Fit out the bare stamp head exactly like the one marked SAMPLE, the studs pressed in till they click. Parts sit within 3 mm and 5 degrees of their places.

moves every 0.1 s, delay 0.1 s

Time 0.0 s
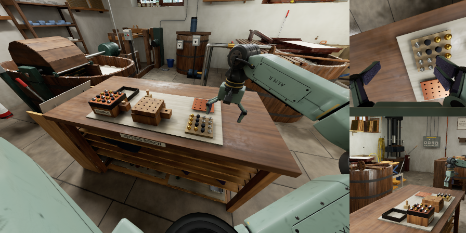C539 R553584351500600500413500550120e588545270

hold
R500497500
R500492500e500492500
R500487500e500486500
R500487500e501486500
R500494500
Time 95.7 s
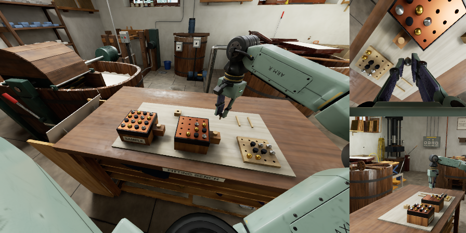C539 R548579352501600500442500582018e584540273

R471502507e493502518
R485501503e498505511
R495500501
hold
hold
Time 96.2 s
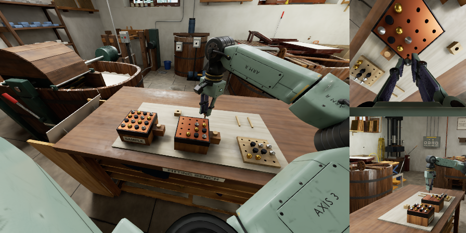C539 R535580355500600500442500581018e580540280

R500510500
R500519500
R501521500
R501517500
R500515500
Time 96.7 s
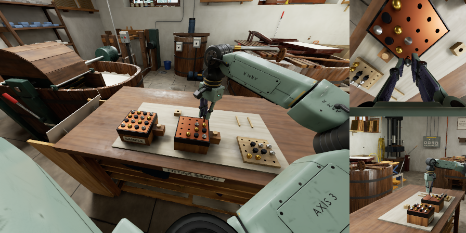C539 R535586355500600500442500582018e582542280

R500516500
R500514500
R500510499
R500509499
R500508499
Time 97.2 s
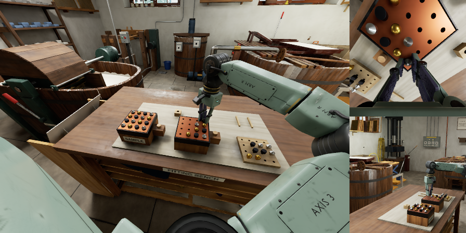C539 R535592356500600501442499581018e583545281

R500503499
R500499499
R500497499
hold
hold
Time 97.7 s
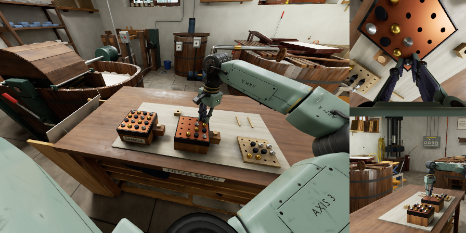C539 R535591355500600501442500581018e583545280

R500497499499500500514
hold
hold
hold
hold
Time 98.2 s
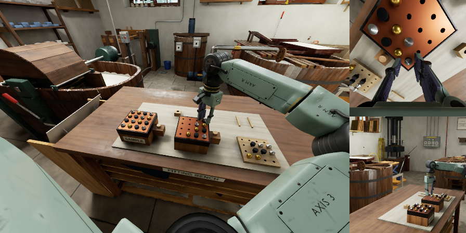C539 R535591355500600500442500581032e583545280

hold
R500495500
R500486500
R504479499
R512477495
R525483490
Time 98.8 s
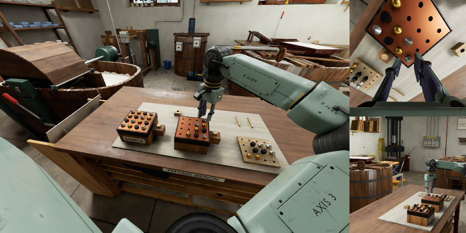C539 R535585355500600500442500581032e582543280

R538493485
R547500481
R549504480
R548506481500500500500
R548510481e512511468
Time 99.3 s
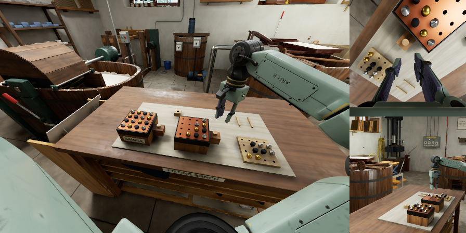C539 R555582347500600500442500581032e588545267

R547513480e510511470
R546515481e509513472
R546519482
R541523484
R532530487
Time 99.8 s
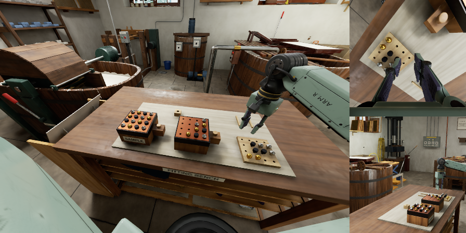C539 R580589337499600500442499581032e594552251

R518539492
R507539497
R502529500
R500515500
hold
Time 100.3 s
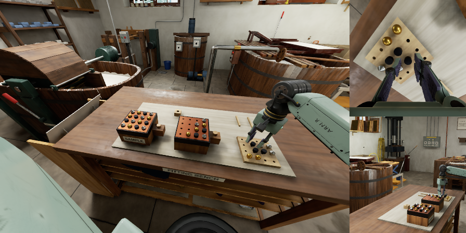C539 R590606334500600500442500581032e597562245

R500501500
R500500500
hold
R500500500500500500468
hold
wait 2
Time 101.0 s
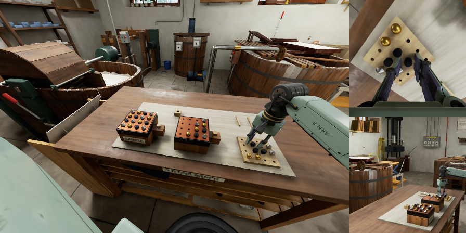C539 R590608334500600500442500582029e598563245

hold
hold
hold
hold
R500495500
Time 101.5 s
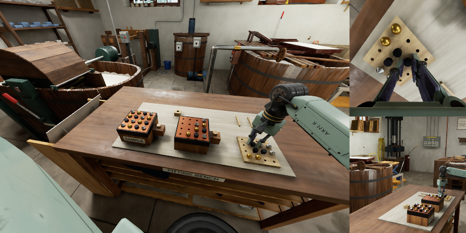C539 R590608334500600500442500582018e598563245

R500486500
R499472500
R498459501
R491455503
R479462508
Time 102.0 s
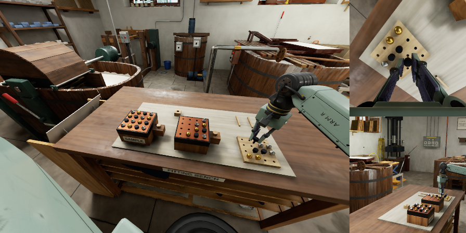C539 R589597334500600500442500581018e596557246

R467473513
R459482515
R455487517
R453488518
R452490519
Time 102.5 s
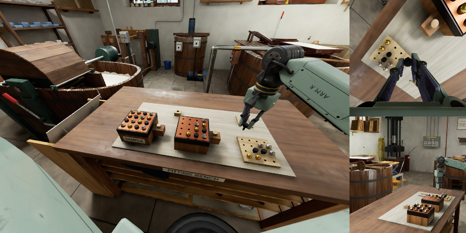C539 R572583340500600500442500582017e592548256

R452493518e488487527
R452495518e486487527
R452497518
R453499518
R452501519
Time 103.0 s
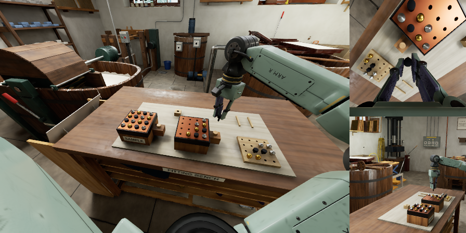C539 R546579350500600500442501582017e585541272

R458502516
R469502512
R482501507
R493501502
R499500500
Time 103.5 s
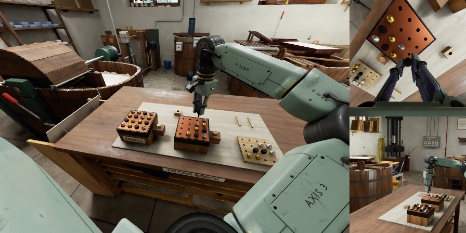C539 R527579357500600500442500581017e577538285

hold
hold
R500510500
R500519500
R500521500
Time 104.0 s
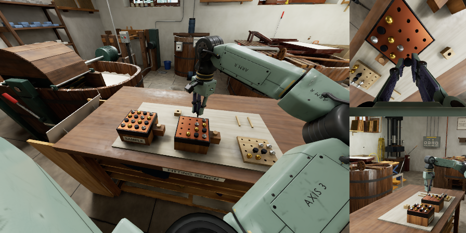C539 R526581357500600500442500582017e578539285

R500516500
R500516500
R500516500
R500514500
R500509500
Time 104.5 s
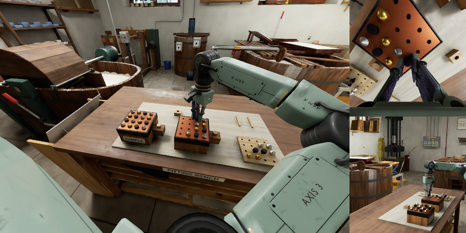C539 R526591357500600500442500582017e580543285

R500509499
R500508500
R500503499
R500498499
R500497499
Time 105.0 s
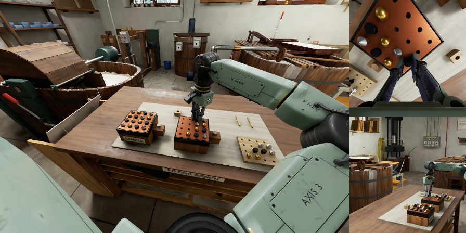C539 R526591357500600501442500582017e580544285

hold
hold
R500497499500500500514
hold
hold
hold
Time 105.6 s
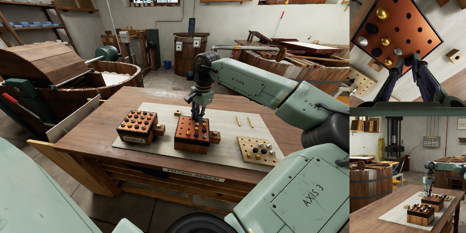C539 R526591357500600501442500582023e580543285

hold
hold
R500494500
R500484500e496490499
R505478498
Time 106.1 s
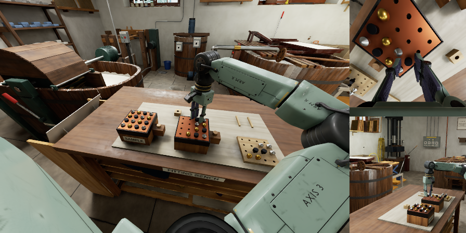C539 R526589357500600500442500582032e580543285

R515478495
R528485491
R542492486
R550499482
R552502481
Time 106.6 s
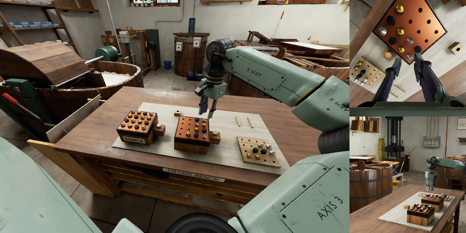C539 R538581353500600501442499582032e583541277

R551503482
R551505482
R551508482e510508470
R552511482e509510471
R551513482
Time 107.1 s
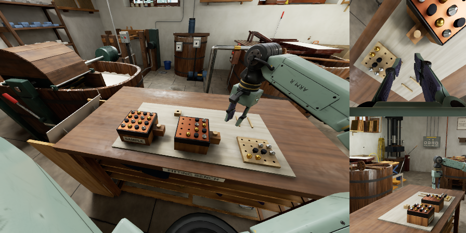C539 R565583343499600501442499581032e591547260

R551514482
R550516482
R545519483
R535528487e503507482
R522538493e501502486
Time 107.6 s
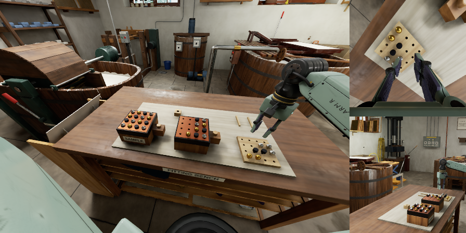C539 R592591334499600500442499581032e595554247

R509538497
R502529499
R500518500
R500507500
hold
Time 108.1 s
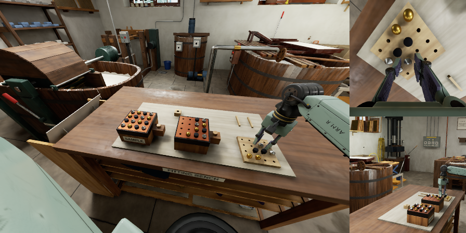C539 R598607332500600500442500581032e596559243

hold
hold
R500500500500500500468
hold
hold
hold
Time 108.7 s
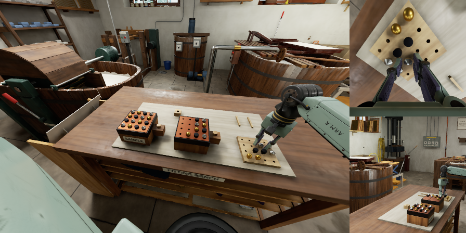C539 R598608332500600500442500582024e597559242

hold
hold
hold
hold
R500498500
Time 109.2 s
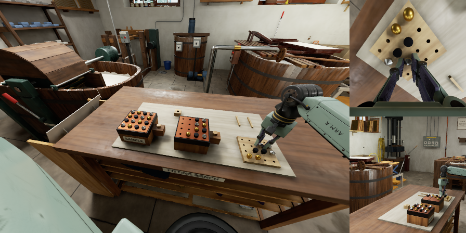C539 R598608332500600500442500582018e597559242

R500490500
R499478500
R498463500
R494455501
R482459503
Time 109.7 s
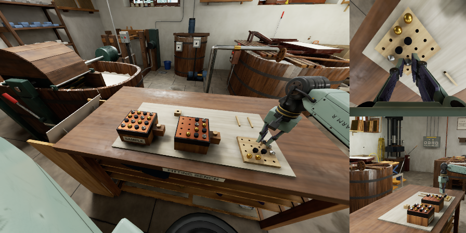C539 R598599332500600500442500582018e595555243

R468469504
R456480506
R449486506
R448489506
R448490506
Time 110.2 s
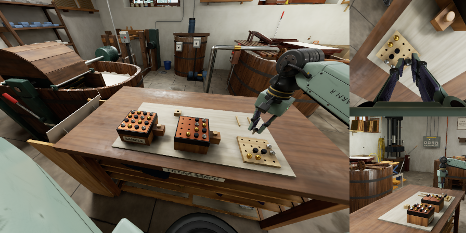C539 R580583334501600500442500582018e592545247

R447491507e491484516
R447493507e491487519
R447495507e496500527
R447497507e496502530
R448499507e492497530
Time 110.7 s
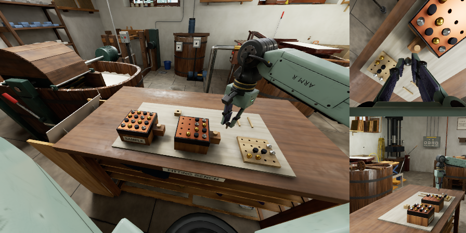C539 R551579338501600500442500582018e588539258

R447500506e492503535
R447502506e490503536
R449503507e485497534
R459502506e487500529
R470501503e492508526
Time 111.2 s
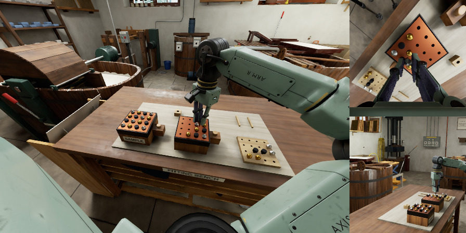C539 R523579341501600500442500582018e582539276

R486501502e497508515
R496500501
hold
hold
R500510500
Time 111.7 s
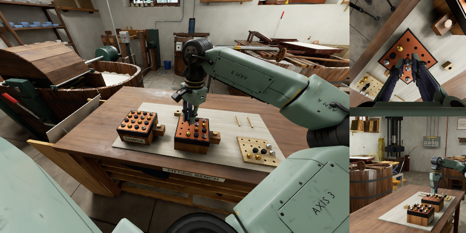C539 R515580342500600500442500582018e580541283

R500519500
R500520500
R500517500
R500516500
R500516500
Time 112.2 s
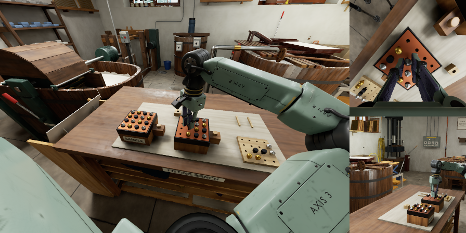C539 R515587342500600500442500582018e581544283

R500514500
R500510500
hold
hold
R500503499
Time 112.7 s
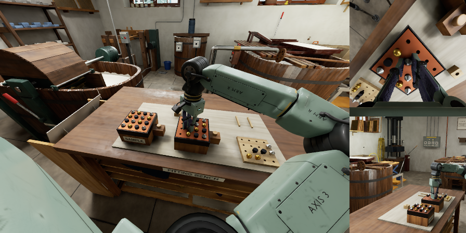C539 R515592342500600501442499582018e582546284

R500499499
R500497499
hold
hold
R500497499500500500514
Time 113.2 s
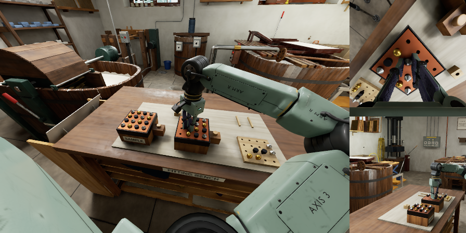C539 R515591342500600500442500582018e582546283

hold
hold
hold
hold
hold
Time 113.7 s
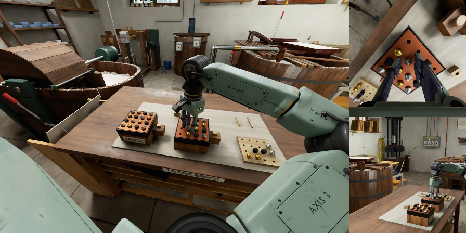C539 R515591341500600500442500582032e582546283

R500495500
R500486501
R504479500
R512478498
R526483496
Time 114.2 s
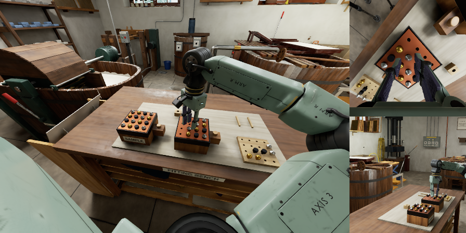C539 R516584341500600500442500582032e581544283

R540491495
R549498494
R551500494
R551500493
R553501493e510502467
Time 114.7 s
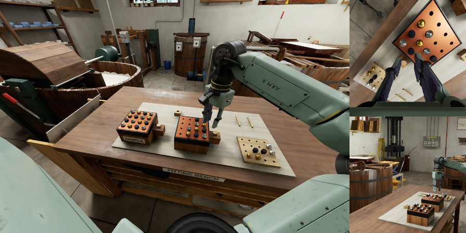C539 R539581339500600500442499582032e588548270

R553504493e506494465
R551505493e505500472
R551507494e507510478
R550509494e504503478
R550510493e501496477
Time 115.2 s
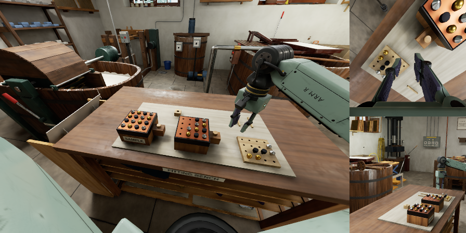C539 R567583335499600500442499582032e593550255

R550510493e501500481
R550511494
R551512494
R548514494
R543518494e501503491
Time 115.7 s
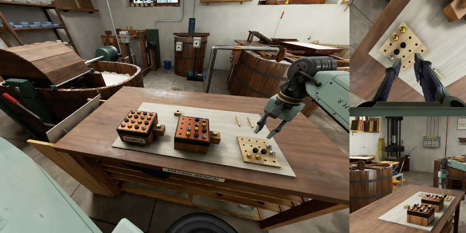C539 R594589332499600500442500582032e595553246

R533526496e500500492
R520536498e502507493
R508537499e504514494
R502529500e504514496
R499515500
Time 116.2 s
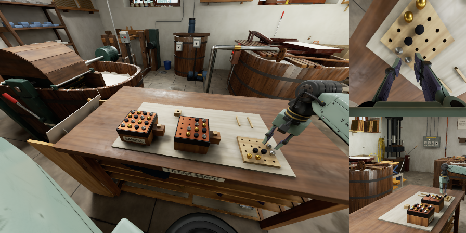C539 R607605331500600500442500582032e596557242

R499507500
hold
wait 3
R500499500500500500468
hold
hold
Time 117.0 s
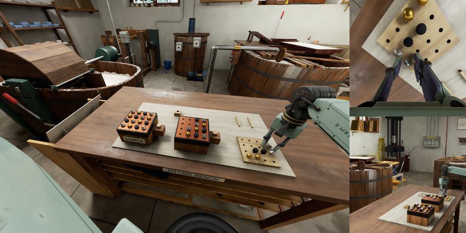C539 R607608331500600500442500582032e597560242

hold
hold
hold
hold
hold
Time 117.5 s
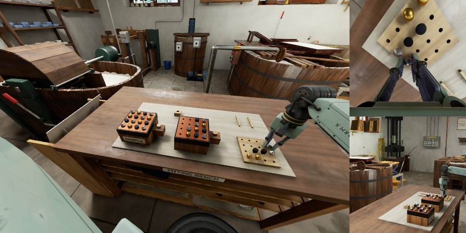C539 R607608331500600500442500582018e597559242

R500499500
R500489500
R499476500
R497461500
R492454501
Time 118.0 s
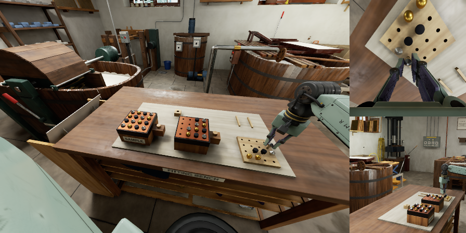C539 R606603331500600500442500582018e596557242

R478460502
R463471502
R451482502
R447489502
R445491503
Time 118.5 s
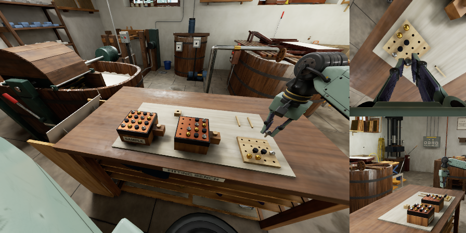C539 R592585331501600501442500582018e593547244

R444491503e493486509
R444492503e492485511
R444492503e492485513
R444493503e496494520
R442495503e498501527
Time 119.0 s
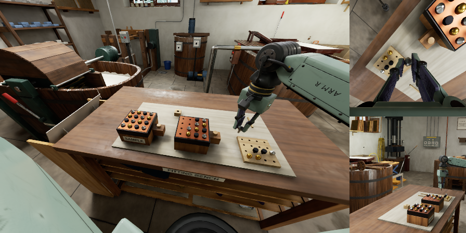C539 R562580332501600500442500582018e589539249

R444498503e496500529
R444500503e496503534
R443500503e492500535
R444502503e490502538
R444502503e487503541
